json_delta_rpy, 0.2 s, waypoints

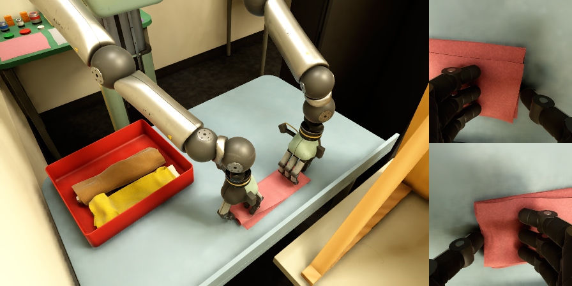R 664 -35 18, 0 8 -100, 1 100 8, 36, tips 0 -27 143, 23 27 146, 0 27 146, -23 26 146. L 668 191 20, 1 -8 -100, 0 100 -8, 42, tips 0 31 144, 23 -29 146, 0 -29 146, -23 -28 147. Base. Camera 984 -343 714, -58 41 -70, 60 80 -2

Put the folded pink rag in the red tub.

{"right": {"position": {"x": -0.8, "y": 2.7, "z": -3.6}, "rotation": {"roll": 0.8, "pitch": 0.4, "yaw": 0.0}, "grip": 0.22, "thumb": {"thumb_x": 0.0, "thumb_y": 6.3, "thumb_z": -0.4}, "index": {"index_x": 0.0, "index_y": -3.9, "index_z": -0.5}, "middle": {"middle_x": 0.0, "middle_y": -3.4, "middle_z": -0.5}, "ring": {"ring_x": 0.0, "ring_y": -2.5, "ring_z": -0.6}}, "left": {"position": {"x": -0.5, "y": -3.7, "z": -3.9}, "rotation": {"roll": -0.8, "pitch": 0.1, "yaw": -0.1}, "grip": 0.25, "thumb": {"thumb_x": 0.0, "thumb_y": -7.6, "thumb_z": -1.5}, "index": {"index_x": 0.0, "index_y": 2.9, "index_z": -0.5}, "middle": {"middle_x": 0.0, "middle_y": 2.4, "middle_z": -0.5}, "ring": {"ring_x": 0.0, "ring_y": 3.8, "ring_z": -1.0}}}
